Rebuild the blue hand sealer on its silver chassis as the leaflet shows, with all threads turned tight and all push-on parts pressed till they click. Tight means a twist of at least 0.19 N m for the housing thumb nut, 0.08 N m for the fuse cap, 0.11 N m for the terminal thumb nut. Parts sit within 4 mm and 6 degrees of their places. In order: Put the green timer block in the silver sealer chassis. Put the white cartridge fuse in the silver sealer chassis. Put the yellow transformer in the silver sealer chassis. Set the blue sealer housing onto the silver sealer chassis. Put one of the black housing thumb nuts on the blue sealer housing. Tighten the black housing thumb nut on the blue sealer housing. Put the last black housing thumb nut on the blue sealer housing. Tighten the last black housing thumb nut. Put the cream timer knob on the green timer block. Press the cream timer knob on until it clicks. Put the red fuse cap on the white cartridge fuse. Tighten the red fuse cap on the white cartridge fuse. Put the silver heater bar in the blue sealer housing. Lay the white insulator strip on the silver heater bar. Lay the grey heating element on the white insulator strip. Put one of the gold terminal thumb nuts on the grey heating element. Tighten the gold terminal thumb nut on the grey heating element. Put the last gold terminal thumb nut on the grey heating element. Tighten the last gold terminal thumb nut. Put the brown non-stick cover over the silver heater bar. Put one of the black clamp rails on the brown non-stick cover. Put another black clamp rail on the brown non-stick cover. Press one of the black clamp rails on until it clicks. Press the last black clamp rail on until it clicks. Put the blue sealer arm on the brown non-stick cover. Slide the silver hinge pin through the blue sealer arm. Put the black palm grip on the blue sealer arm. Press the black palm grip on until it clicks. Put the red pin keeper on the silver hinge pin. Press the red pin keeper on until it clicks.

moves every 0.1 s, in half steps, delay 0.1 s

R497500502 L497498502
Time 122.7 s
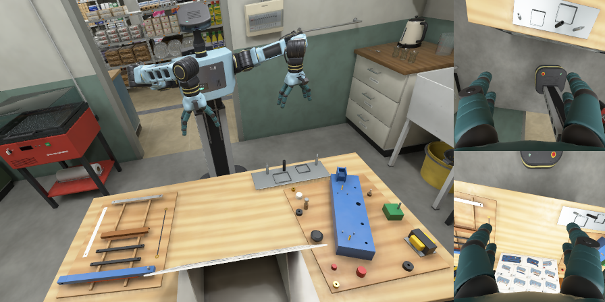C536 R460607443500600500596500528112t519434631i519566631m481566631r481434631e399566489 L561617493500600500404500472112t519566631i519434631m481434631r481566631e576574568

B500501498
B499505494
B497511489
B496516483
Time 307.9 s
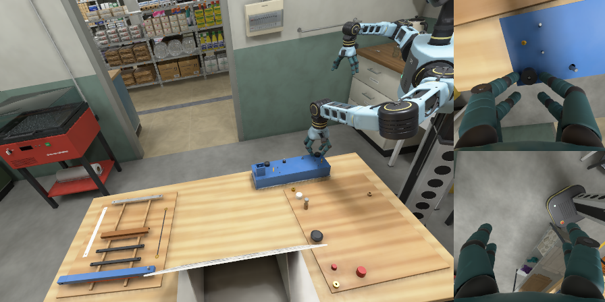C536 R659630599500600500559499419112t519434631i519566631m481566631r481434631e733590612 L581670464500600500400500495030t519523631i519477631m481478631r481522631e612595396

L480500487498340501500e498500501
L482500483498340501500e504498495
L486498481498340501500e504498495
L490498477500348500500e507496490
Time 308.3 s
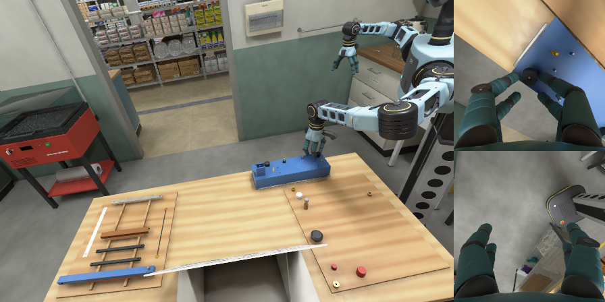C536 R659630599500600500559499419112t519434631i519566631m481566631r481434631e733590612 L578670462500600500439500421030t519523631i519477631m481478631r481522631e612596396

L494498482501388502500e507500492
L499500488501434502500
hold
hold
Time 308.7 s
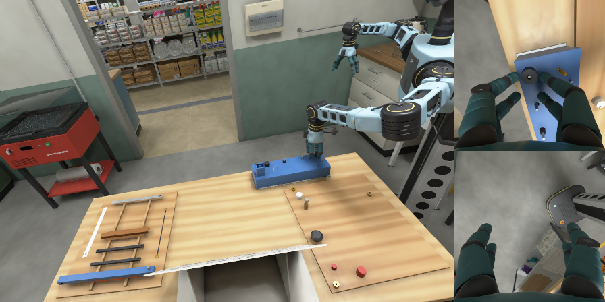C536 R659630599500600500559499419112t519434631i519566631m481566631r481434631e733590612 L576670459500600500492500400030t519523631i519477631m481478631r481522631e613596395

hold
hold
L502498499t500495500i500505500m500504501r500496501
L500498500500510500500t500496499i500505499m500504500r500496500
L502498506499550498500i500504500
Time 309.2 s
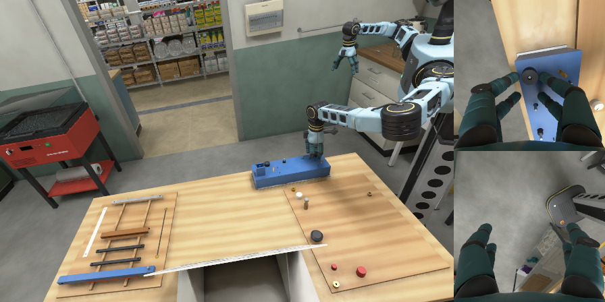C536 R659630599501600500559499419112t519434631i519566631m481566631r481434631e733590612 L577670459500600500494500400028t519521632i519478631m481479631r481521631e613596395

L505498514499596498500t500495498i500506498m500505498r500495498
L512498519500634500500t500492497i500512496m500511496r500489496
L516498521500652500500t500489496i500517493m500515494r500485494
L520498517500660500500e493496508
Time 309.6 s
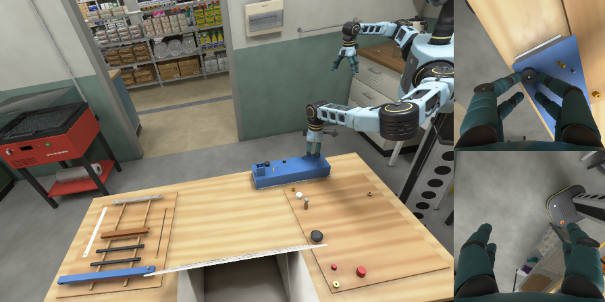C536 R659630599501600500559499419112t519434631i519566631m481566631r481434631e733590612 L577670461500600500457500410020t519517630i519482631m481485629r481515630e612596396

L522498513500662500500t500490497i500515495m500506498r500494498e495494506
L526498508500662500500t500492498i500512496m500500501r500500501e498492501
L527498502500662500500t500494498i500510497m500498501r500502501
L528498497500662500500t500496499i500507498m500496502r500504502
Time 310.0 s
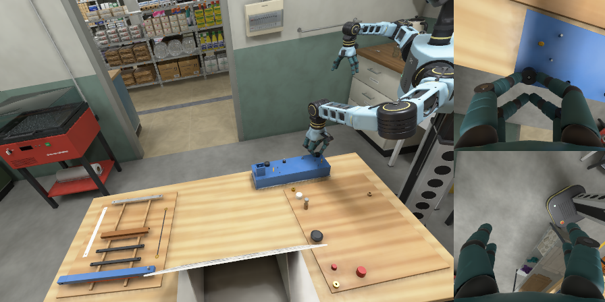C536 R659631599501600500559499419112t519434631i519566631m481566631r481434631e733590612 L580670464500600500404500473018t519516630i519482631m481493627r481507627e612595397

L526498491500662500500t500497500i500505499m500494502r500506502
L524498485500662500500t500498500i500504499m500494502r500506502
L521500482500662500500t499498500i500503499m500494502r500505502
L516500478500662500500t499499499i500502499r500504501e514496482
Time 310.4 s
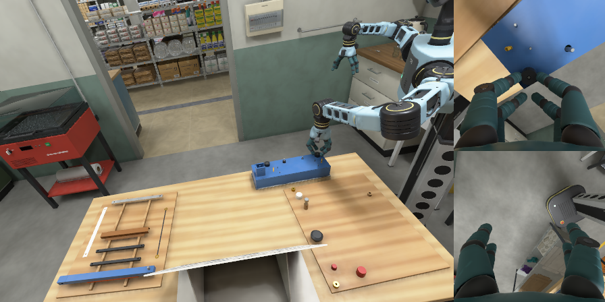C536 R659630599500600500559499419112t519434631i519566631m481566631r481434631e733590612 L584670463500600500418500557020t519517631i519481631m481488629r481512629e613595395

L511500474500662500500m500497501r500503501e514494485
L505500474500662500500t500499500i500501500m500497501r500503501e514494485
L502500473500654500500t500498500i500504499m500500499r500501500e514496485
L500500480500614500500t500494498i500508497m500505498r500495498
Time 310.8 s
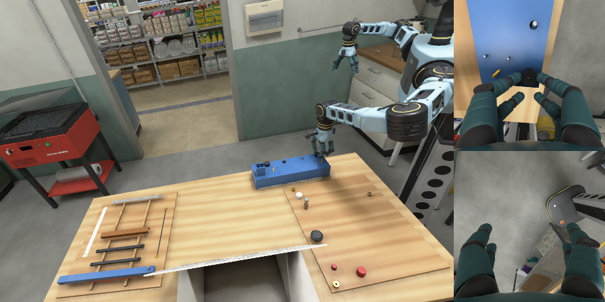C536 R659630599500600500559499419112t519434631i519566631m481566631r481434631e733590612 L586670460500600500490500599021t518518631i519481631m481484630r481516630e616595392

Li500509497m500506498r500494498
Li500507498m500504499r500496499
Lt500495499m500501500
Li500505499r500501501
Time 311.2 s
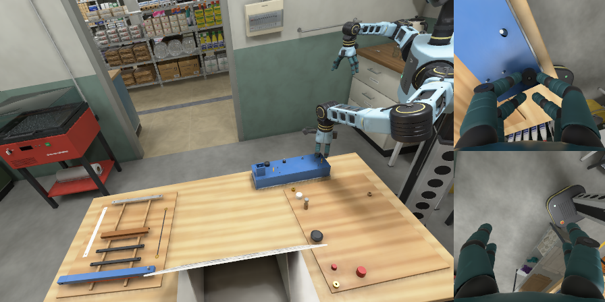C536 R659631599501600500559499419112t519434631i519566631m481566631r481434631e733590612 L585670457500600500538500592019t518517631i519482630m481488629r481512629e617595390

Lt500496499m500498501r500502501
Lt500497499i500503499
L503500500500494500500t500499500i500501500m500499500r500500499
L503500500500484500500t500501500i500499500
L505500506500448500500t500503500i500497500m500498500r500502500
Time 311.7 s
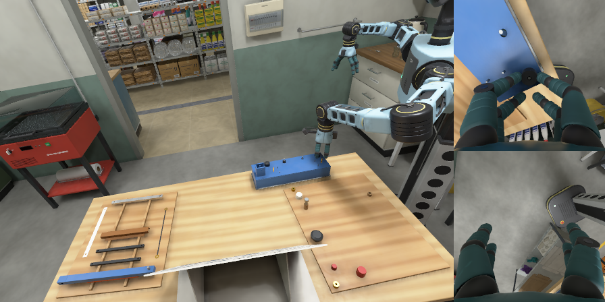C536 R659630599500600500559499419112t519434631i519566631m481566631r481434631e733590612 L585670458500600500538500593021t519518631i519481631m481487629r481513629e617595390

L504500512500412500500t500504500i500496500m500497500r500504500
L502498519500382500500i500498500m500497500
L498498521500368500500m500495501r500505501
L496498521500364500500t500501500m500495501r500506501
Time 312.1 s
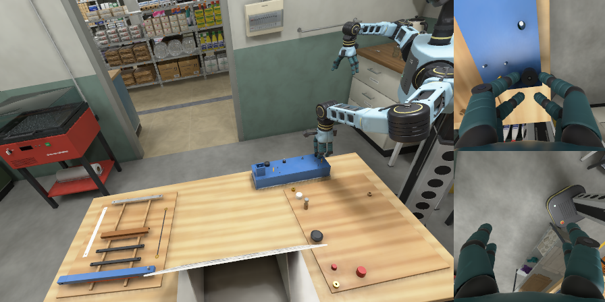C536 R659630599500600500559499419112t519434631i519566631m481566631r481434631e733590612 L586670459500600500494500600028t519522631i519478631m481484629r481516629e616595391

L492500519500362500500i500499500m500495502r500505502e481498522
L489500516500362500500m500496501r500504501
L485500514500362500500
L484500509500362500500m500498500
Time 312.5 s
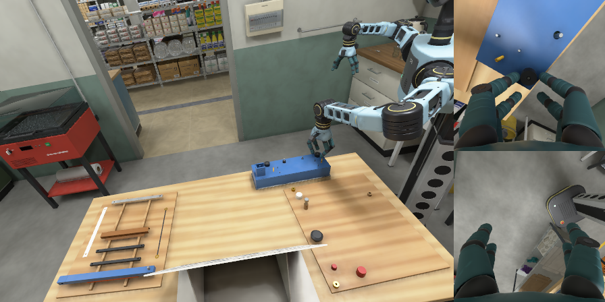C536 R659630599501600500559499419112t519434631i519566631m481566631r481434631e733590612 L584670463500600500428500569029t519522631i519477631m481479631r481521631e614595394

L483500508500368500500
L488500504500402500500
Lr500501500
hold
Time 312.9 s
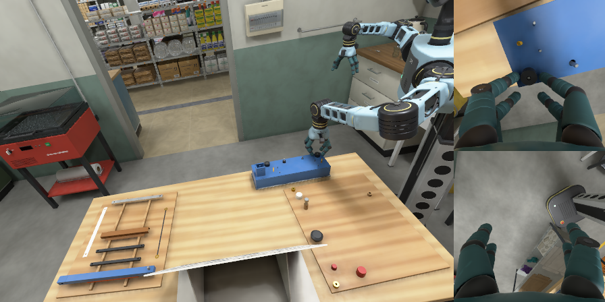C536 R659630599500600500559499419112t519434631i519566631m481566631r481434631e733590612 L582670464500600500401500512029t519522631i519477631m481478631r481522631e612596396

hold
hold
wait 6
Lt500495500i500505500m500504500r500496500
hold
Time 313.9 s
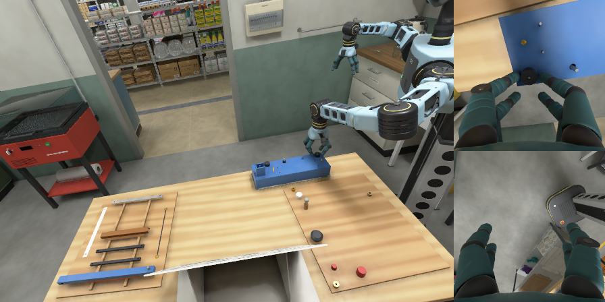C536 R659630599501600500559499419112t519434631i519566631m481566631r481434631e733590612 L581670464500600500400500506029t519522631i519477631m481478631r481523631e612596396

Lt500495500i500505500m500504500r500496500
Lt500495500i500502500m500504500r500496500
Lt500500499i500500499m500504500r500496500
Lm500504501r500496501
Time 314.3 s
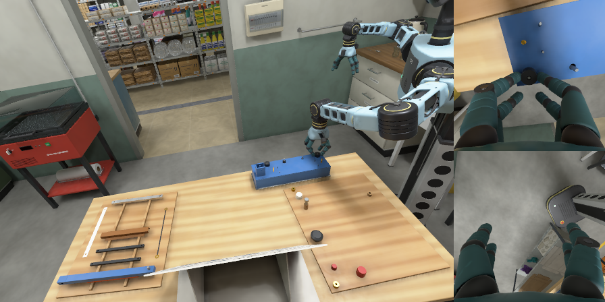C536 R659630599501600500559499419112t519434631i519566631m481566631r481434631e733590612 L581670464500600500400500506021t519518632i519480631m481482631r481518631e612596396

Lt500501500m500504501r500496501
Lm500505500r500496500
Li500499501m500506500r500494500
Lm500506500r500494500
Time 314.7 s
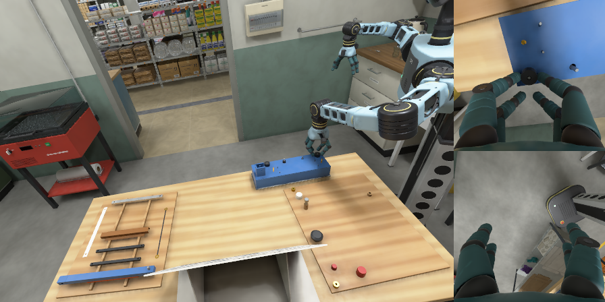C536 R659630599501600500559499419112t519434631i519566631m481566631r481434631e733590612 L581670464500600500400500506023t519519631i519480631m481487631r481513631e612596396

Lm500506500r500495500
Lm500506500r500494500
Lt500493498i500509497m500508496r500492496
Lt500482493i500526489m500523486r500477486
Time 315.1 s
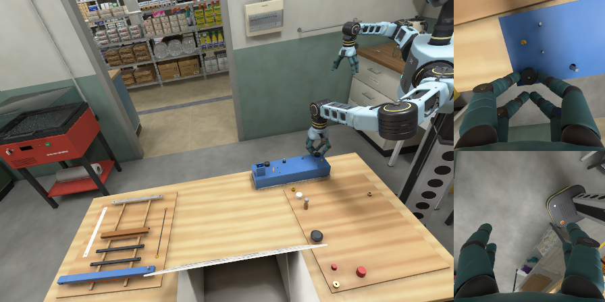C536 R659630599501600500559499419112t519434631i519566631m481566631r481434631e733590612 L581670464500600500400500506024t519519631i519479632m481494632r481507632e612596396

Lt500473486i500539477m500535473r500465473
Lt500472484i500540474m500537469r500463470
L505498496500512500500t500473485m500536470r500464471
L508498497500534500500
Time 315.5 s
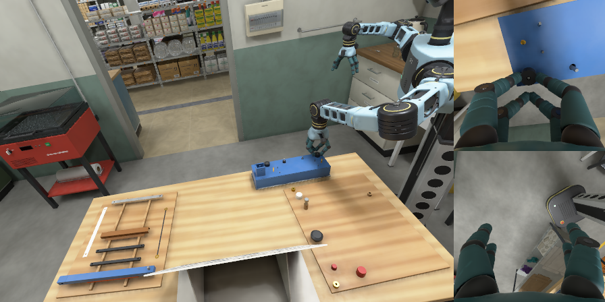C536 R659630599501600500559499419112t519434631i519566631m481566631r481434631e733590612 L581670464500600500400500506017t519515630i519482630m481496630r481505630e612596396

L512496496500556500500i500540474
L514496495500570500500e502494496
L514498495500564500500e502490496
L509498496501544502500e502494499
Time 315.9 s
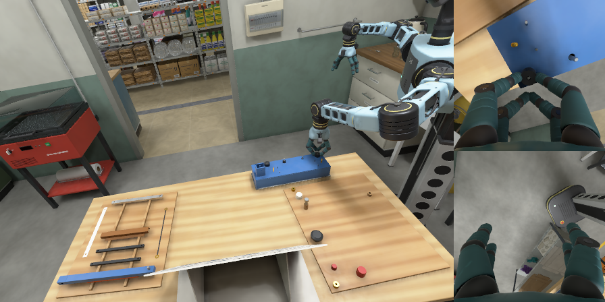C536 R659631599501600500559499419112t519434631i519566631m481566631r481434631e733590612 L583670464500600500406500534017t519515630i519483630m481496630r481505630e613596396

hold
hold
L503498498498502501500
hold
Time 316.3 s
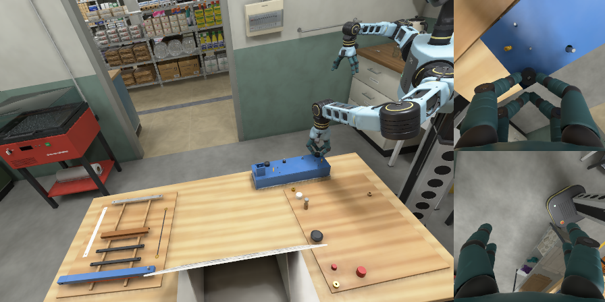C536 R659630599500600500559499419112t519434631i519566631m481566631r481434631e733590612 L583670463500600500412500547017t519515630i519483630m481496630r481505630e613595395

hold
hold
L506496495500524500500
L510496493500548500500
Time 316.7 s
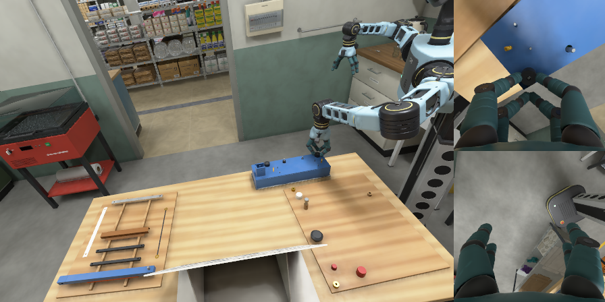C536 R659631599501600500559499419112t519434631i519566631m481566631r481434631e733590612 L583670463500600500412500547017t519515630i519483630m481496630r481505630e613595396

L513496490500570500500
L512498489500578500500
L510498487500582500500
L509496486500582500500
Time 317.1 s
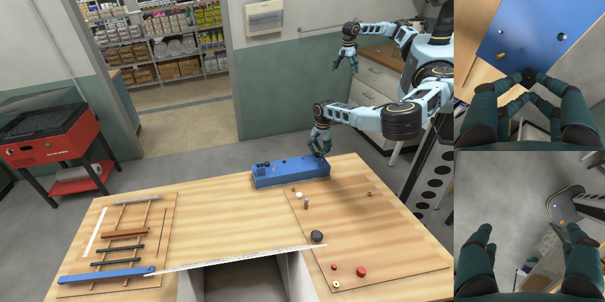C536 R659631599501600500559499419112t519434631i519566631m481566631r481434631e733590612 L585670462500600500433500574017t519515630i519483630m481496630r481505630e614595394

L509496486500582500500
L508496484501582502500
L505498484501584502500
L504498482501584502500
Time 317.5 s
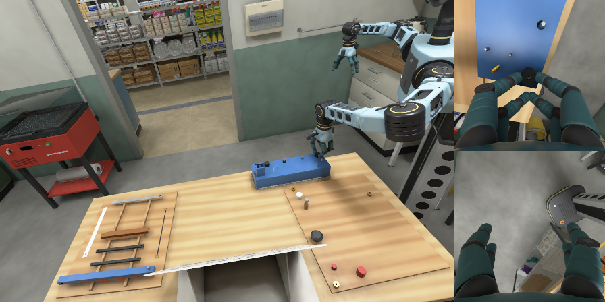C536 R659631600501600500559499419112t519434631i519566631m481566631r481434631e733590612 L586670461500600500471500596016t519515630i519483630m481496630r481505630e615596393

L502496483500584500500e506492491
L501496484500580500500
L500496487500558500500
hold
